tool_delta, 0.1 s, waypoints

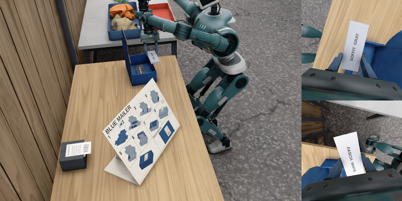R -87 894 1968, 3 99 -14, 87 5 50, 54. L -45 910 1638, 6 97 -25, -98 0 -22, 54. Base. Camera 1086, -3 62 79, 100 5 0

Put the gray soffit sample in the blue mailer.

R507500499501499494486 L410549526500500499486 B500500500
